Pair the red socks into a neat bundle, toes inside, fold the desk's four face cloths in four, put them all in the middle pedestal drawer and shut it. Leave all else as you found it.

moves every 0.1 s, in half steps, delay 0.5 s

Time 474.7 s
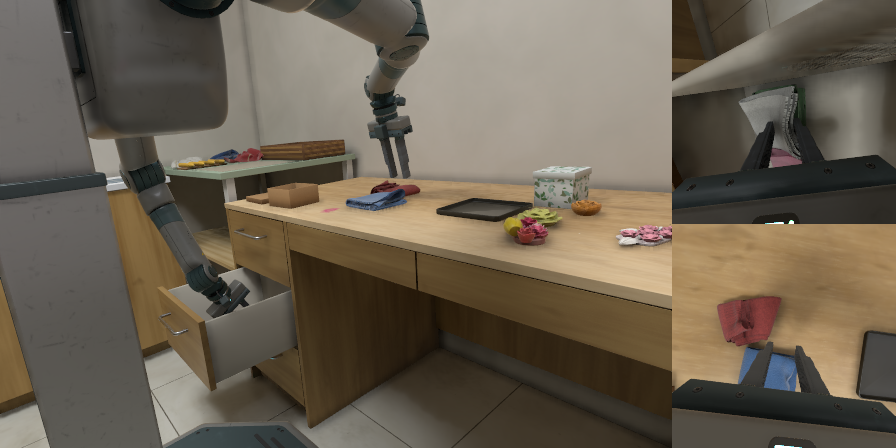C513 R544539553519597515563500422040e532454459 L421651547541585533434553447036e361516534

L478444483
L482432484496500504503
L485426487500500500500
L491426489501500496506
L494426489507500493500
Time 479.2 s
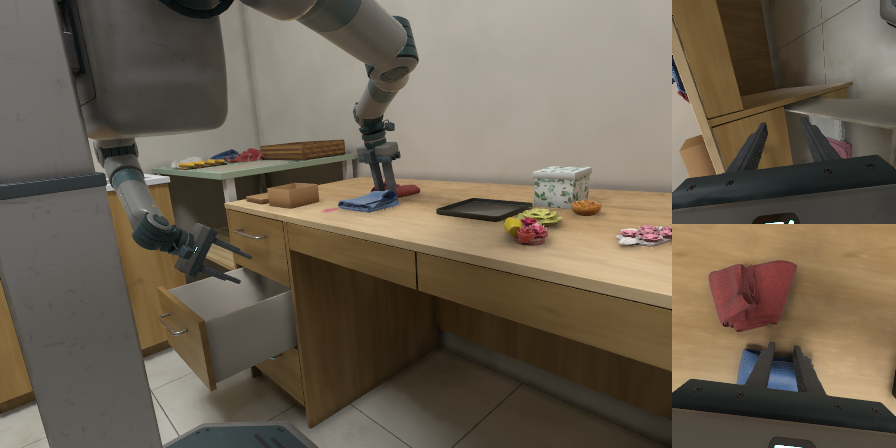C513 R532556550516598513563500422047e529463460 L427588516563558552455582464065e343501536

R452500458495500509500 L524472470511500488500
R451498456495500509500 L524472473511500488500e518528486
R451498456493500507500 L525472472511500488500
R449498458492500509500 L525472474509500490500
R449498458492500509500 L525470474509500490500
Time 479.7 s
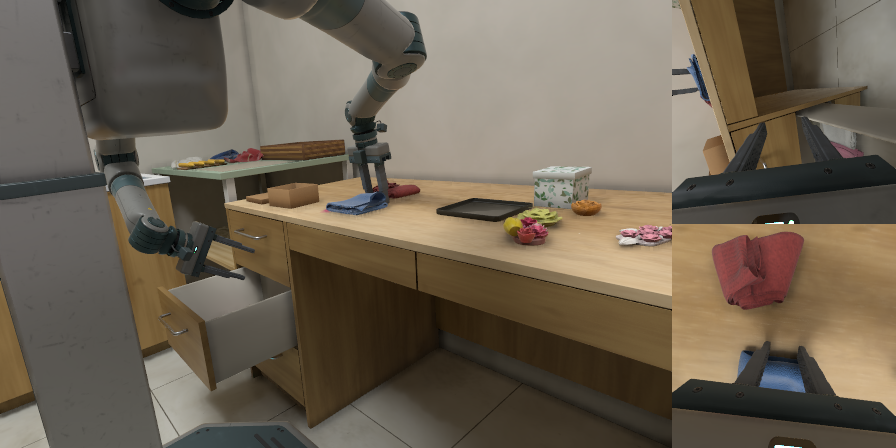C513 R523556544513599510563500422050e532462458 L432583510568549555462587469065e344507532

R452498458492500509500 L525470474509500487500
R455498460493500507500 L525470474509500487500
R458500463495500506500 L525470474511500488500
R463500467495500506500e504498496 L524470476511500488500
R466500470 L526472477511500488500
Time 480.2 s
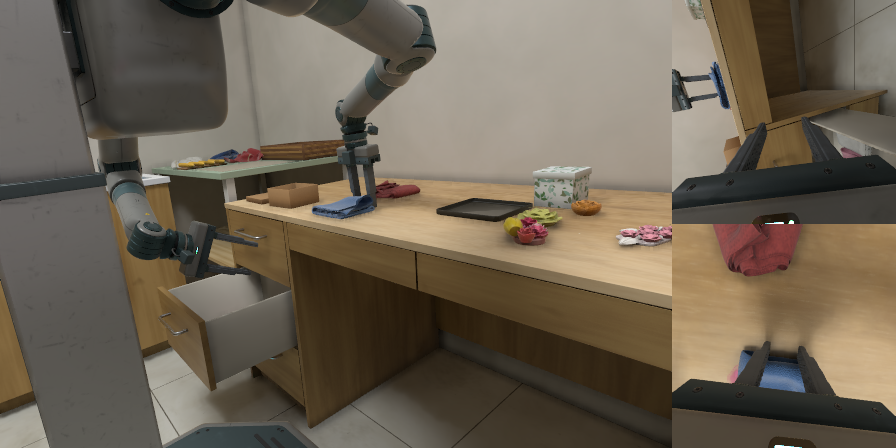C513 R513556536507600506563500422050e535461456 L437577505571539558469592476065e347513528

R469498472496500504500 L527472478511500488500
R473498476 L527472481509500490500
R481496483 L526472483509500490500
R495488490 L525472484511500488500e521518492
R511476499 L523474486511500488500e522518493
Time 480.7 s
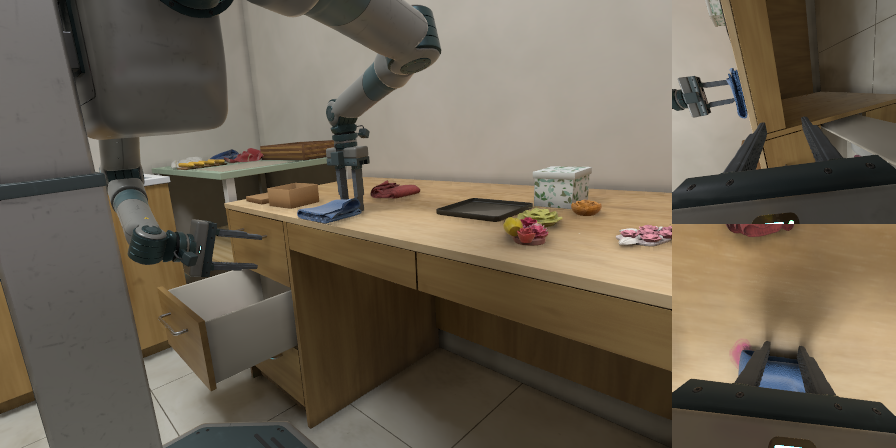C513 R504556528502600501563500422050e537461454 L442571500574529560477596482065e350519524

R530458505 L522476487509500487500
R540446509 L522478490508500488500
R543438503 L521480492509500490500
R541438496 L521480492509500490500
R537442482 L519482493508500491500
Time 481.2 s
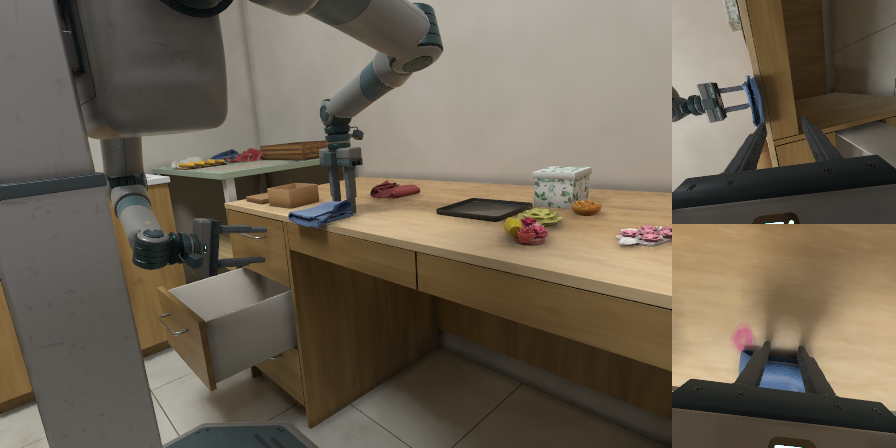C513 R500556525501600500563500422050e538460454 L447566497576518562486598489065e354524521

R536446468501498501500e541464469 L521482494508500491500
R541450451501496501500e554460451 L521484494507500493500
R549452439503496503500e562464442 L521484494507500493500
R558454428503494503500e567462431 L520484496507500493500
R560460423502494504500e569470422 L520488496507500493500
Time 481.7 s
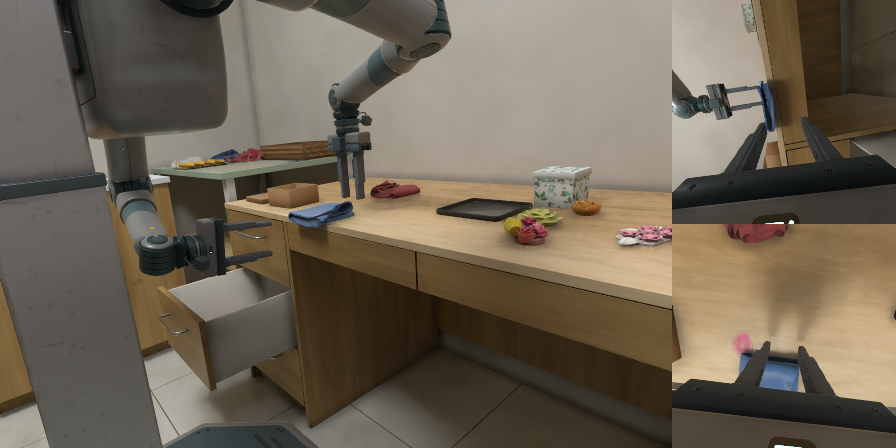C513 R508545526500600500563500422050e543454451 L452562495577508563494600495065e357527519

R563460420503492503500 L517488499505500494500
R560464420501492501500 L517492499505500494500
R559466421501492501500 L516492500
R556468421500494503500 L514494502504500496500
R553472419500494503500 L513494503504500496500
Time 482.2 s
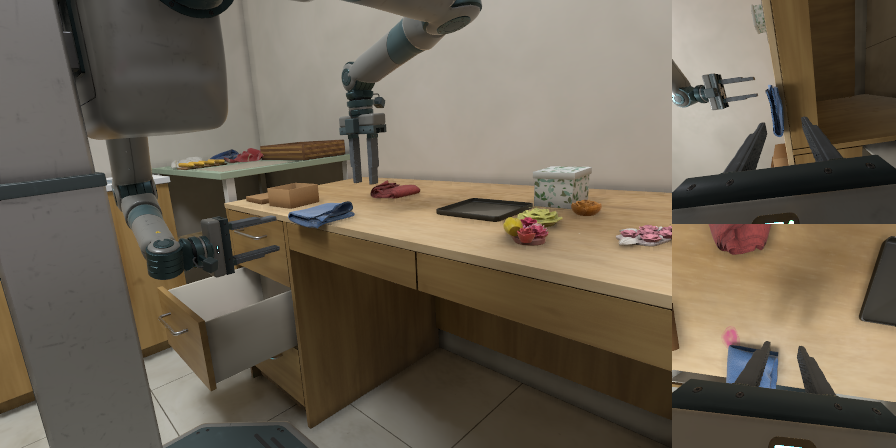C513 R518535515499600502565502424050e556445438 L456559494578500563499600500065e361529518

R550472416501492501500 L513496503504502496503
R547474413501492501500e540482410 L513496503
R544476411501492501500e538482403 L513496503503500497500
R542478407501492501500e534482402 L511496502503500497500
R539480404501492501500e530488396 L511496502503500497500
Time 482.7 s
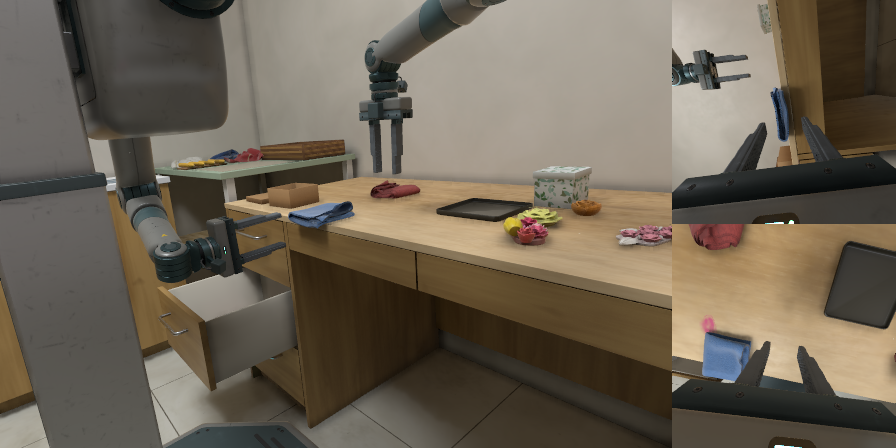C513 R530528499497600504569504428050e568441419 L460557495577495563503600503065e363530517

R538480400501492501500e527492391 L510496504503500497500
R536482399501492501500e523490387 L512496505503500497503
R536484396501492501500 L510496506
R534488402501492501500 L509498505
R523490429 L504498504501500499500
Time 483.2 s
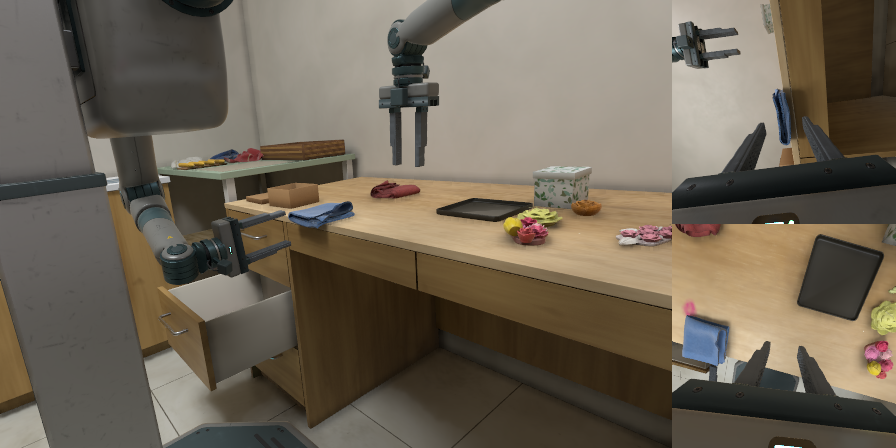C513 R540523480496600505573506432050e576437398 L463557496578492563506600505068e365530517

R510494461 L503498503
hold
hold
hold
hold
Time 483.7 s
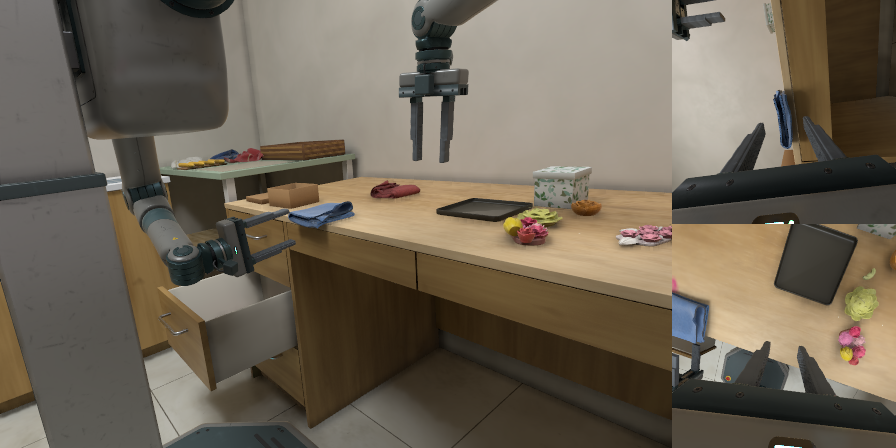C513 R548520459495600507577508436050e579436374 L465556497578490562507600507071e366531518

hold
hold
hold
hold
L497500500
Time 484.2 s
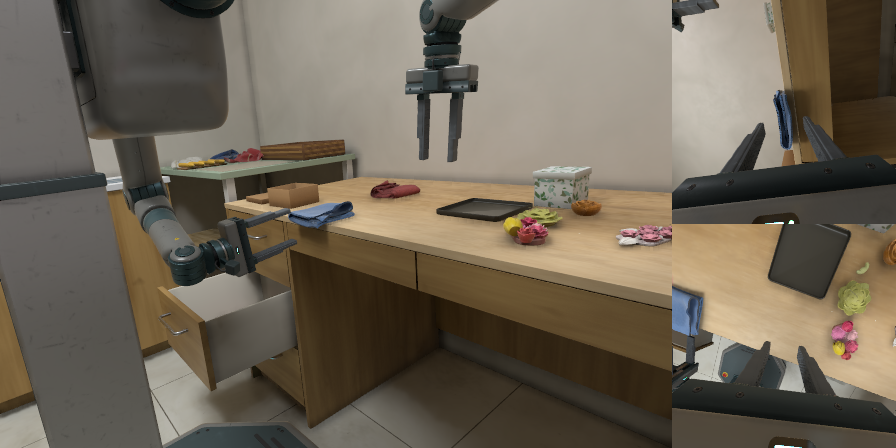C513 R549519456495600507577508437050e579436373 L465556497578489562508599507071e367531518

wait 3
L503498508501500499497
L511496518501500496500
L516494525502500494497
L520494526e518494516
L523494526503500497497e522496514
L527494524503500497500e523496513
L530496524504500496497e523498510
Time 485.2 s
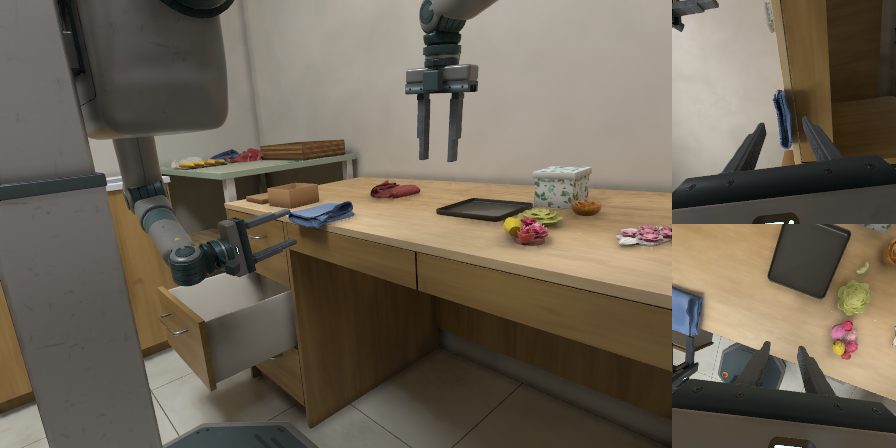C513 R549519456495600507577508437050e579436373 L466556499577489562509599507068e367531519

L528496522e522498509
L524496521503500497497
L518494516
L510490509
L504484504499500501500
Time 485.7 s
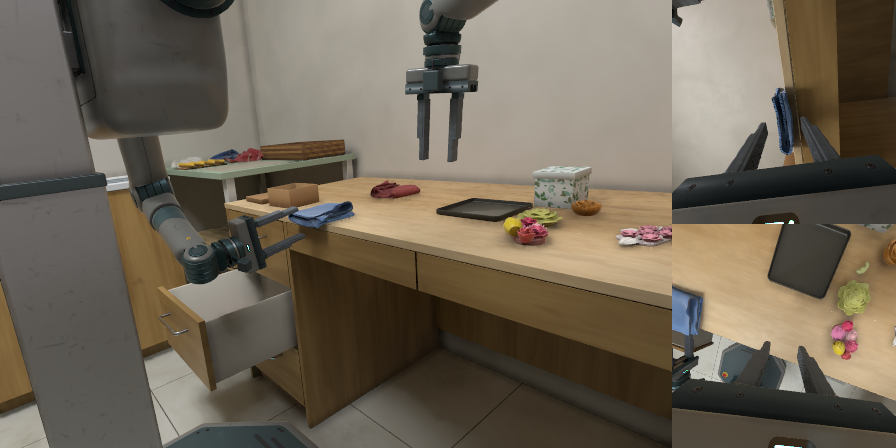C513 R549519456495600507577508437050e579436373 L471556504577485562512599509059e371530521

L500478500497500503500
L499474499496500504500
L499472499493500507497
L500470500492500509500
L501474501491500510500
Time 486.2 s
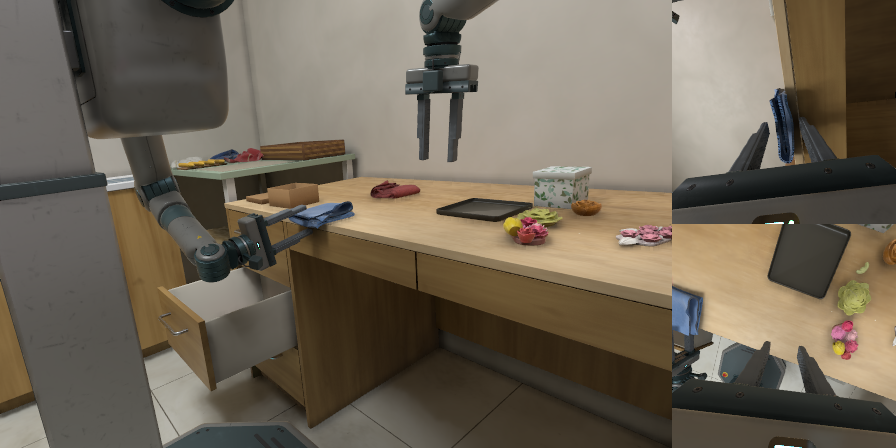C513 R549519456495600507577508437050e579436373 L475554507577483562513599510056e373529523

L501478501492500509496
L504484504493500507500
L507490507495500506497
L512494508496500504500
L512498508496500504497
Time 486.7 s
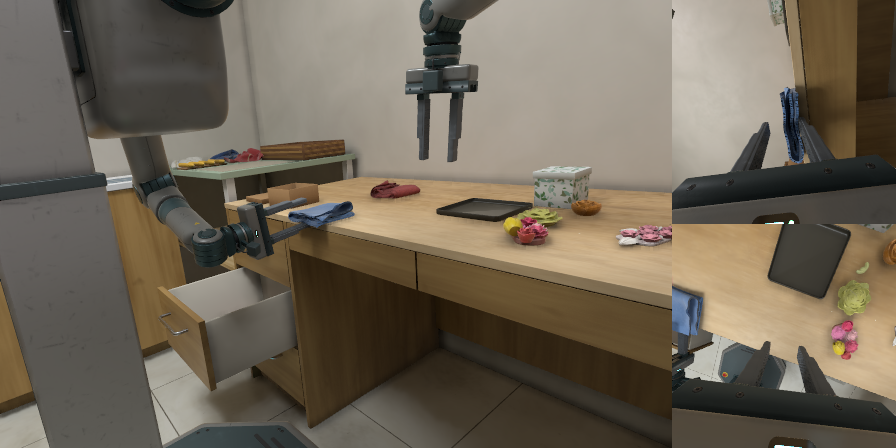C513 R549519456495600507577508437050e579436373 L475549507577491563507600505053e371527525

hold
L503504503497500503497
L500508500e507498507
L500512500497500503497
L500514500
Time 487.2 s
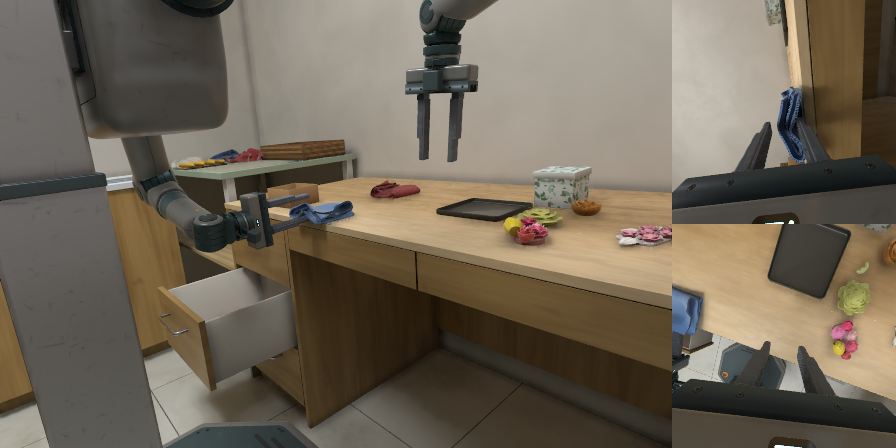C513 R549519456495600507577508437050e579436373 L477547509578497563502600501043e371525527

L500512500497500503497
L499510499
L499508499499500501497
L499506499
L499504499499500501497
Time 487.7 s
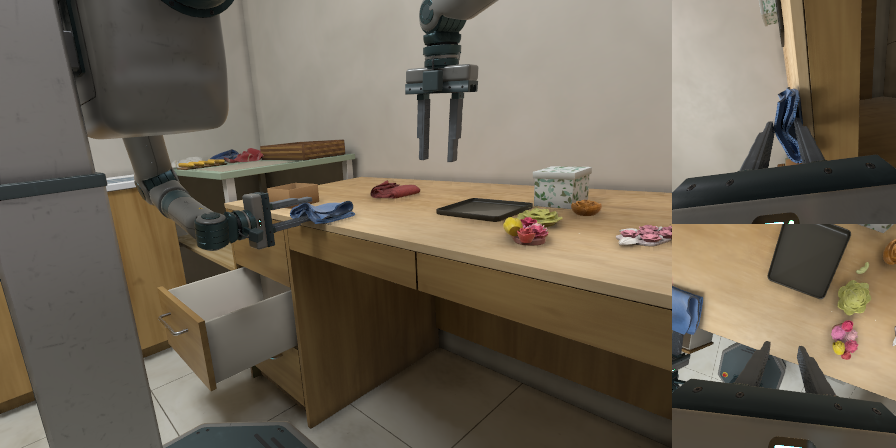C513 R549519456495600507577508437050e579436373 L478549509578500563500600499037e372525528

hold
L499500499500500500497
hold
L499498499500500500497
R499498499
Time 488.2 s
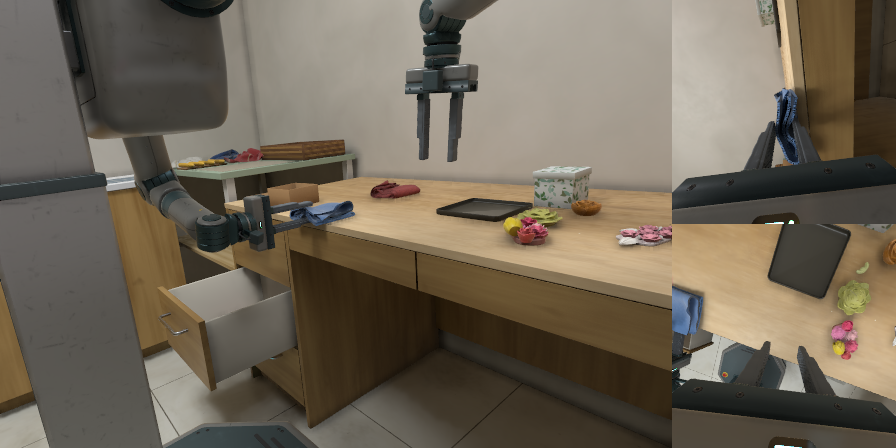C513 R549519456495600507577508437050e579436373 L478551509578502563499600499027e372525527

L500498500500500500497
hold
L500498500500500500497
hold
L499498499500500500497
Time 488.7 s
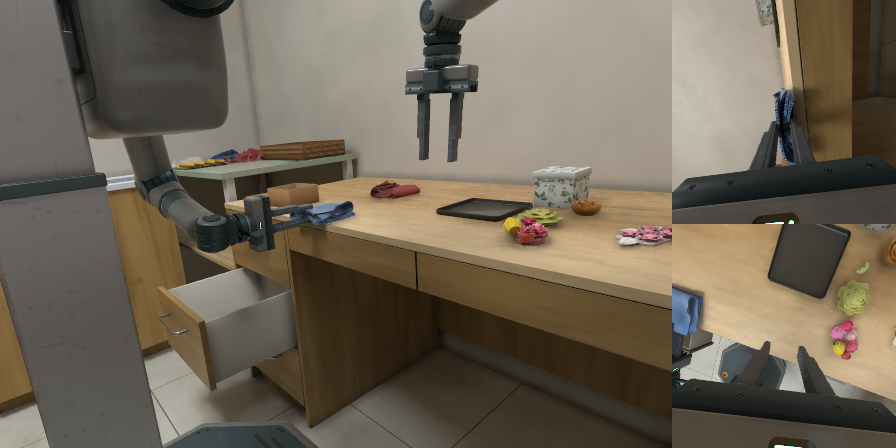C513 R549519456495600507577508437050e579436373 L478551509578502563499600498021e371525527

hold
L497498500500500500497
hold
L499498499500500500497
hold
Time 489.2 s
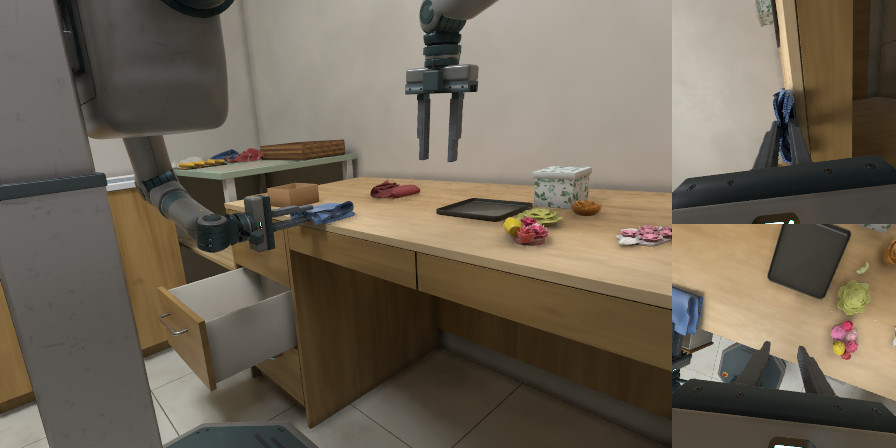C513 R549519456495600507577508437050e579436373 L478551509578502563499600498014e372525527

L499498499500500500497
hold
hold
hold
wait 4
L491496492499500501500
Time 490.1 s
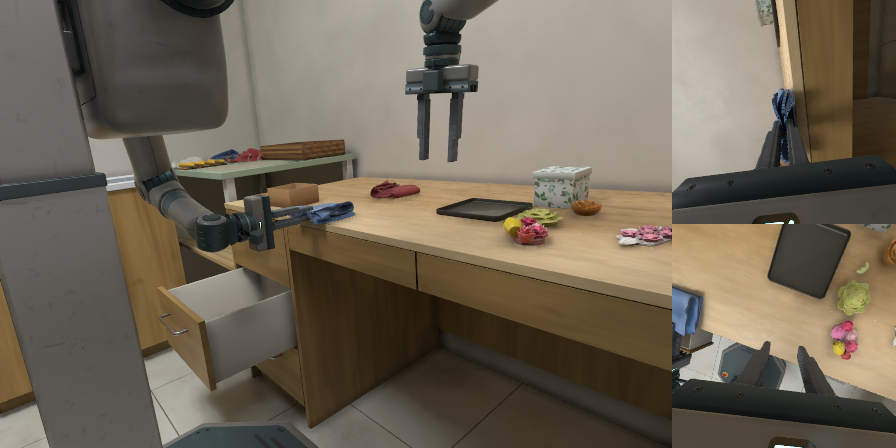C513 R549519456495600507577508437050e579436373 L478551509578502563499600498011e371525527

L484494485498500506500
L470492476495500509500
L460492470494500510500
L447494464491500510500e470496495
L435496462491500510500e463494494
L422500461489500512500e454490492
L414502461489500512500e444484491
L412504467490500515500e442478494
L415506476488500516500e442474499
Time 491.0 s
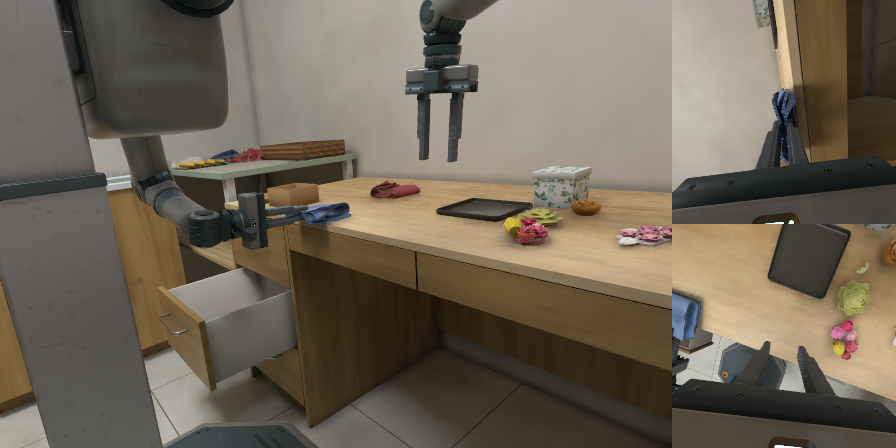C513 R549519456495600507577508437050e579436373 L473550505577508563494600495011e367525526

L420514488488500516500e445466508
L424524502485500516500e449458516
L423538515485500516500
L422552525484500518500
L421564532486500519500
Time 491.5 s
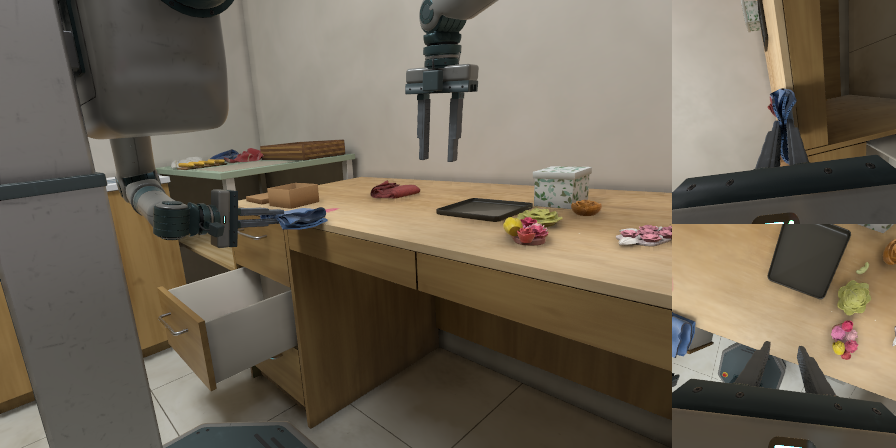C513 R549519456495600507577508437050e579436373 L456550498576520561484598488011e356521525

L422570540484500521500
L426568547484500521500
L432566552486498519500e471430539
L438560558485498516500e478430537
L443554562485498516500
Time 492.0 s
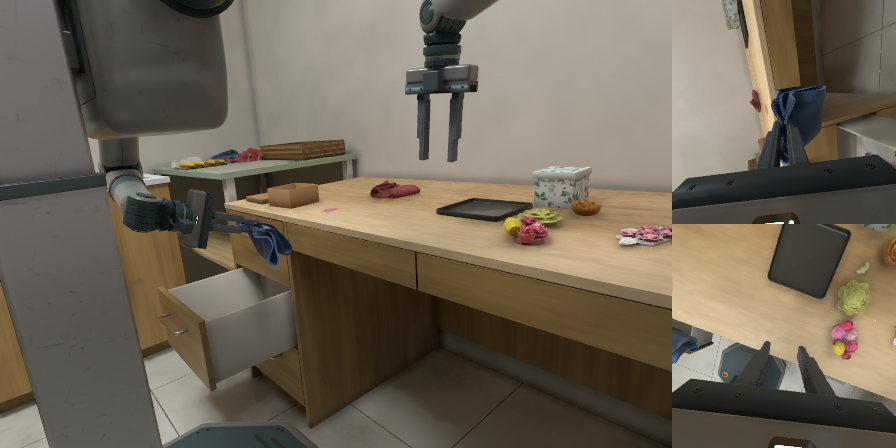C513 R549519456495600507577508437050e579436373 L440558500573535558472594478011e345511529

L443550564487500518500
L445548566487500518500
L445546569488500516500
L445544571488500513500
L445544574489500512500
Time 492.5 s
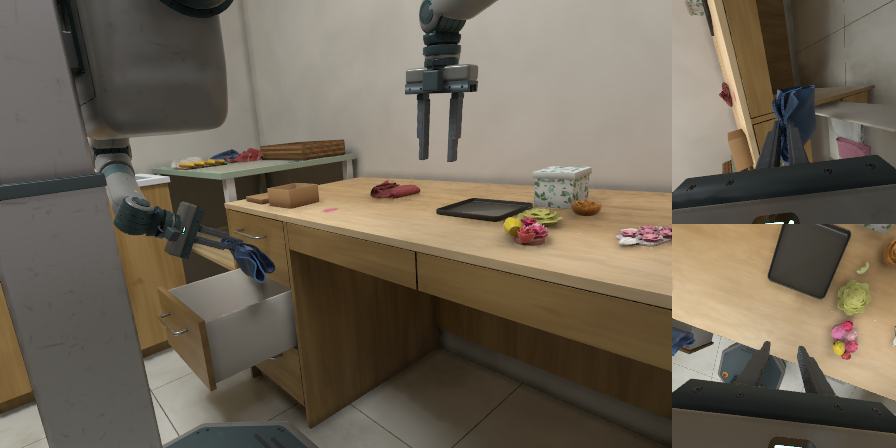C513 R549519457495600507577508437050e579436373 L425572511567550554461586468011e338496536

L444544576494500510500
L443544580495500509500
L440542583
L438540592
L439540593497500503500e499478507
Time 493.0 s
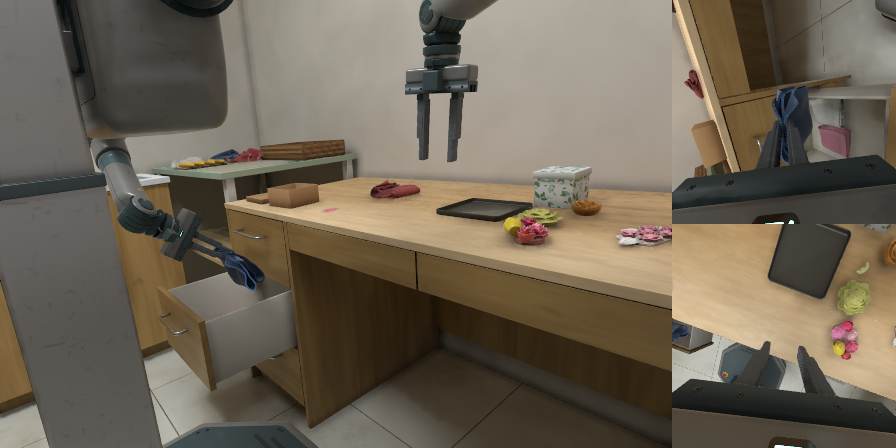C513 R549519457495600507577508437050e579436373 L414582525561562549452578461011e333482541

L446542591
L457542585
L469544577
L479546569503498500500
L493548566504498498500
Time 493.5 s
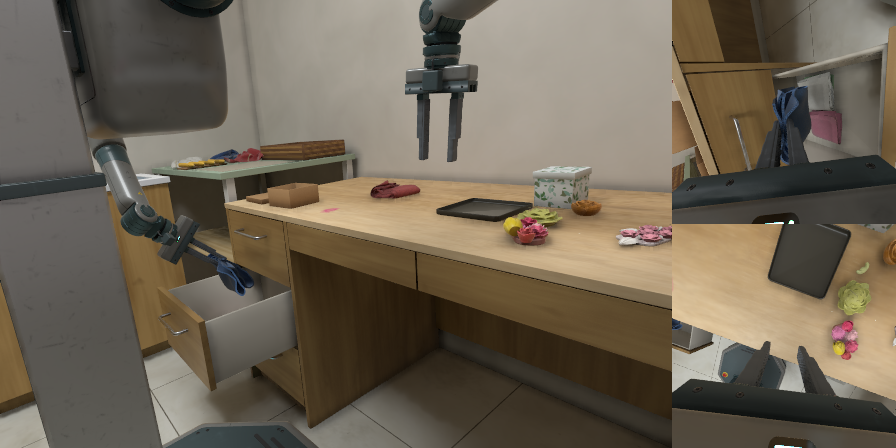C513 R549519457495600507577508437050e579436373 L402592543559566547449575459011e331474542

L503550564504498496500
L512552562505500494500
L522556557507500493500
L535560555508500491500
L546562554509500490500
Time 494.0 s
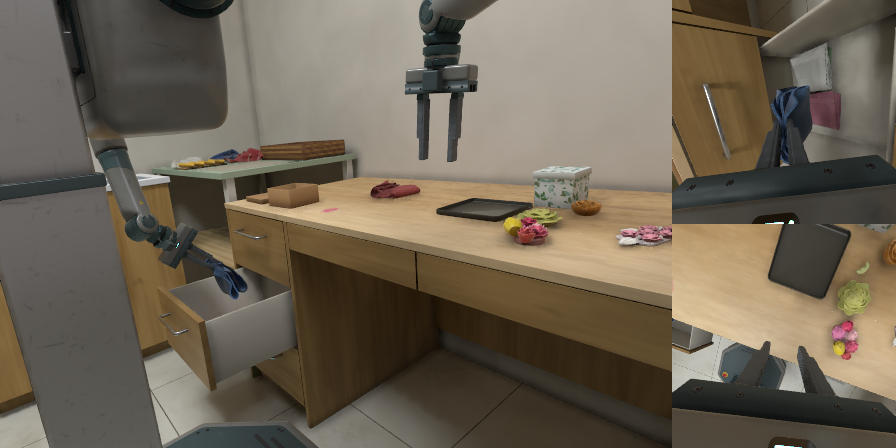C513 R548519457495600507577508437050e579436373 L395602561559566547449575459011e333477543

L557566556511498488500e570596484
L561566554512498489500
L546548538509498492500
L525524520
hold
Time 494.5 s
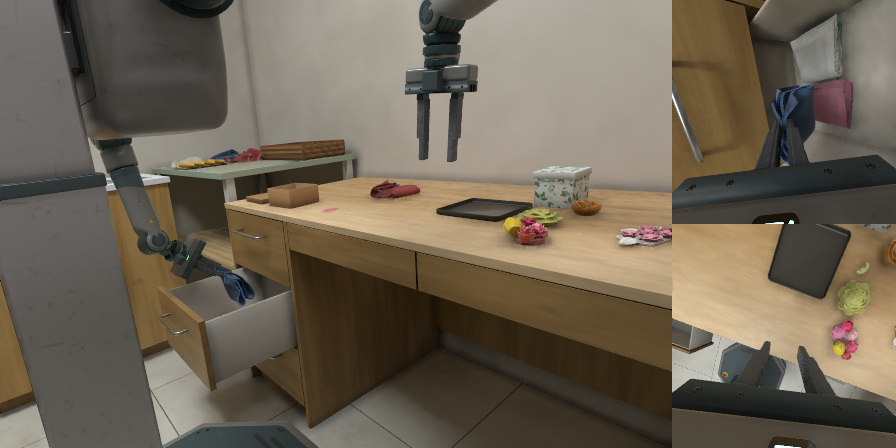C513 R548519457495600507577508437050e579436373 L399614573563560549453580462011e341492541

hold
hold
hold
hold
hold
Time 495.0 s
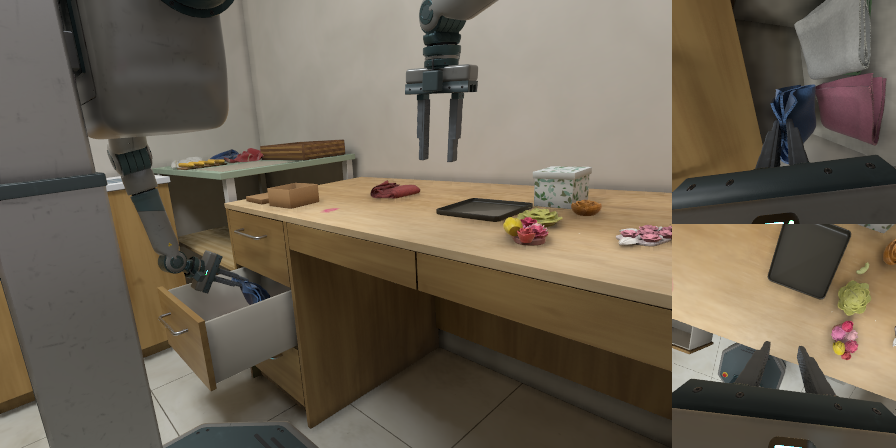C513 R549519457495600507577508437050e579436373 L408625582566553553458585467011e351505538

hold
hold
hold
hold
hold
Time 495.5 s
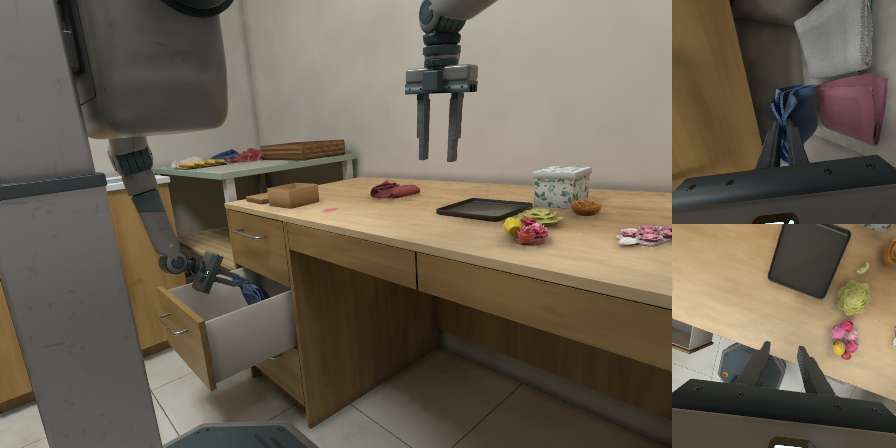C513 R549519457495600507577508437050e579436373 L408625582566553553458585467011e351505538

hold
hold
hold
hold
hold
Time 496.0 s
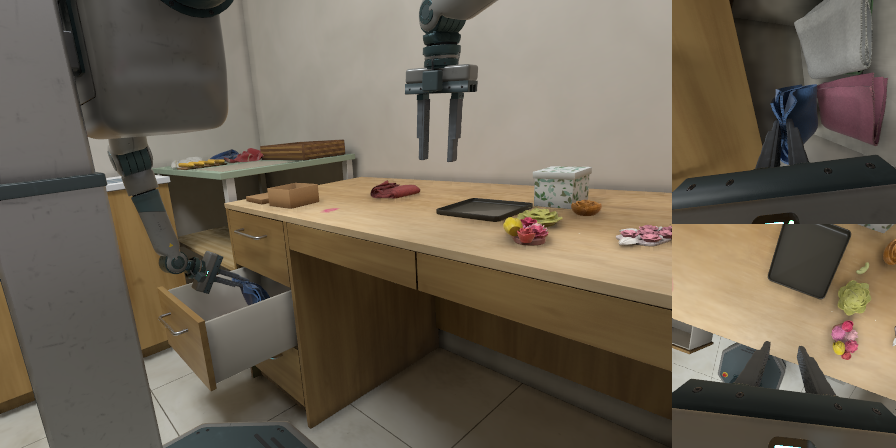C513 R549519457495600507577508437050e579436373 L408625582566553553458585467011e351505538

hold
L509504508503500497500
L521510516
L530514521501500496500
L531516525
L531516525
L533516526501500499500
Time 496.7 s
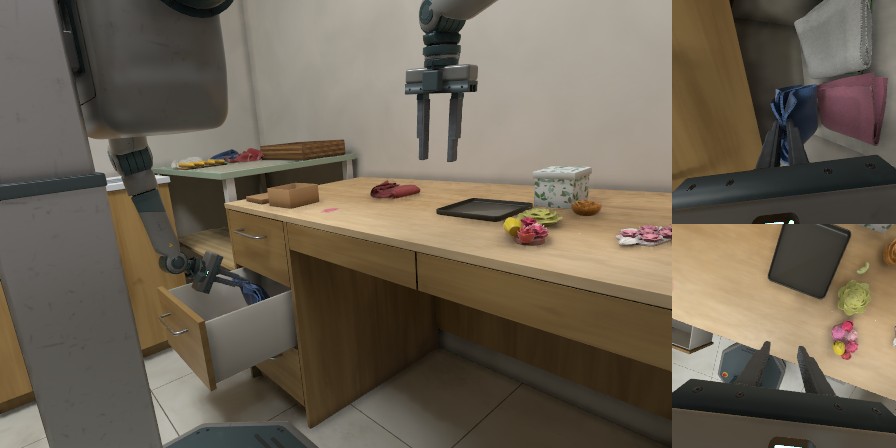C513 R549519457495600507577508437050e579436373 L408625582566553553458585467011e351505538

L528516522
L524518518
L512518508
L501516499500500503500
L491514489498500506500
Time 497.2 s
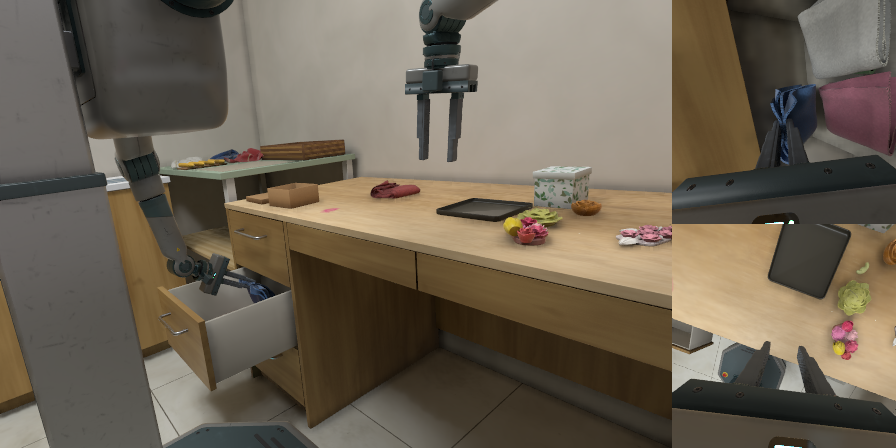C513 R549519457495600507577508437050e579436373 L414628587567552553460585467011e358511537

L484514485493498507500
L475516480492498509500
L467518474491500510500
L461518468491500513500
L458520463490500515500
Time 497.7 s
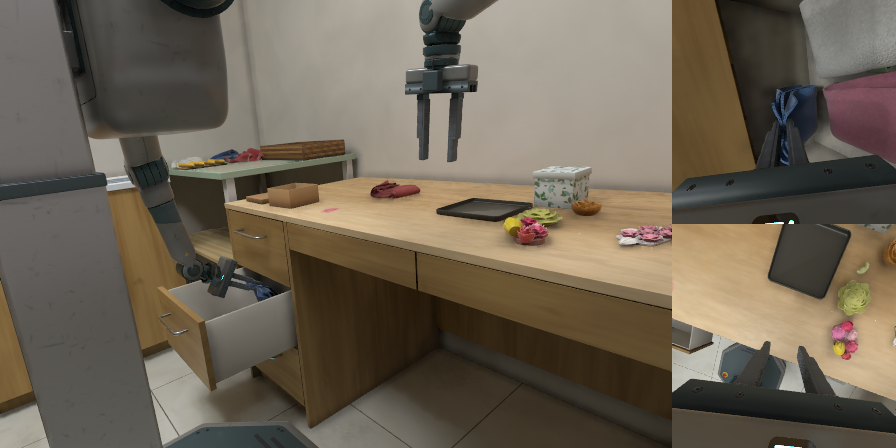C513 R549519457495600507577508437050e579436373 L418633589567552553459585467011e362515535

L457522464487500515500
L457526464485500516500
L461528466484500518500
L463530467486500519500e501488511
L466532472486500519500e506492511
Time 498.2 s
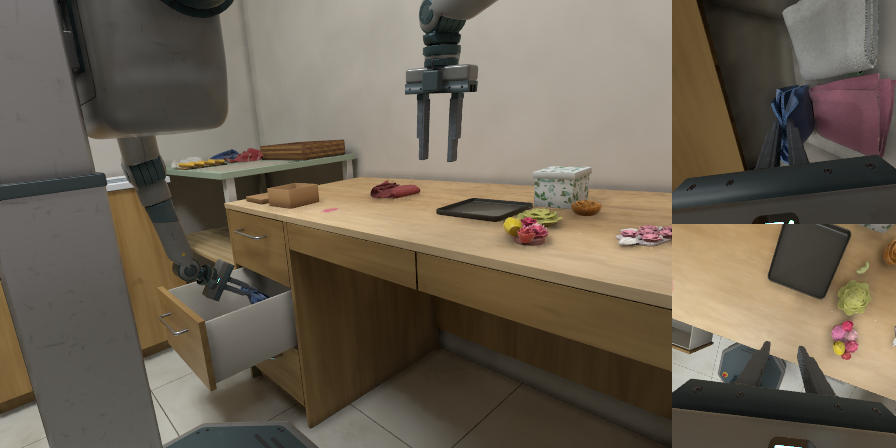C513 R549519457495600507577508437050e579436373 L412637585562560550453580462011e359513536

L470532474484500518500e509496508
L472530478484500518500
L476526479485500516500
L481522483488500516500
L484518485491500513500
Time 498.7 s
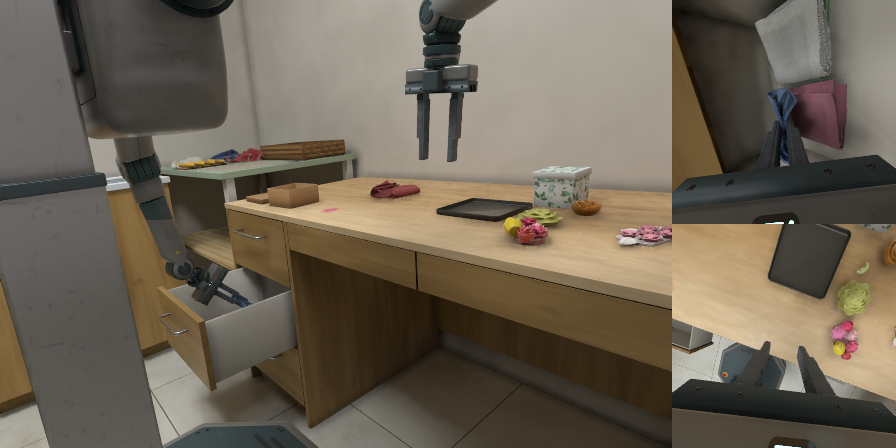C513 R549519457495600507577508437050e579436373 L403643578554572544444569454011e357510537

L487514488491500510500
L490510491492500509500
L494506495
hold
hold
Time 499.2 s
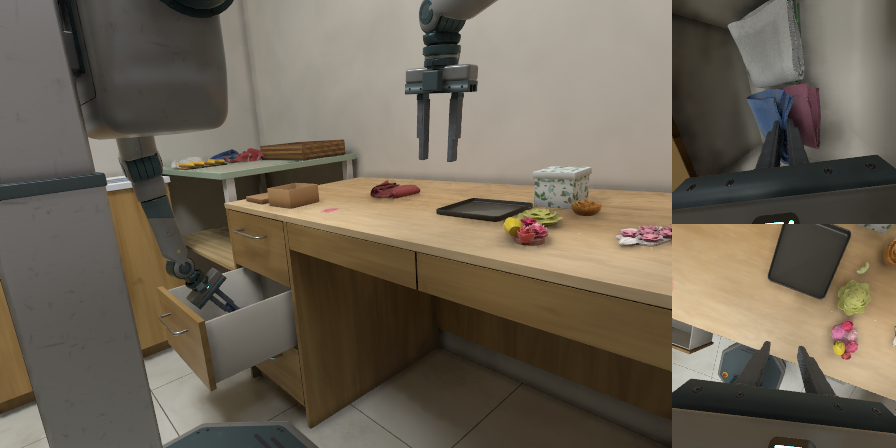C513 R549519457495600507577508437050e579436373 L398649574545582536436557448011e358510538

hold
hold
hold
hold
hold
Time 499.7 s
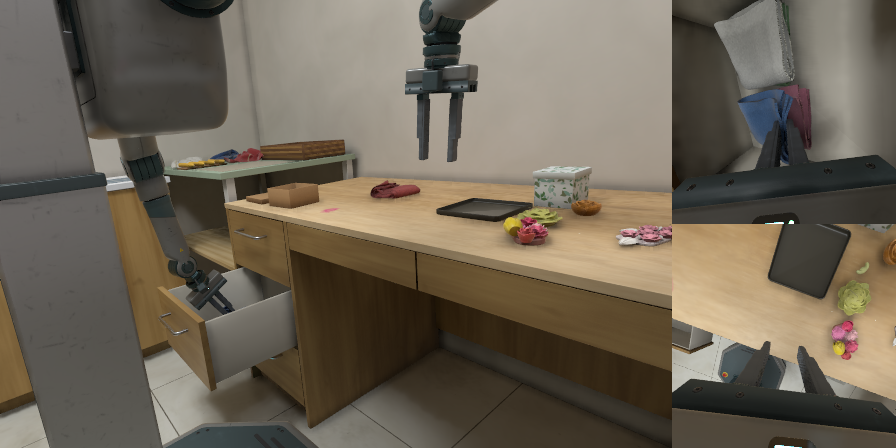C513 R549519457495600507577508437050e579436373 L397651572541585533434552446011e359510538

L501496499
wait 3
L499498499
L499498499499500501507
L499498499497500503500
L499498499498502506518
L499500499496502507500
hold
L500498500497500503500
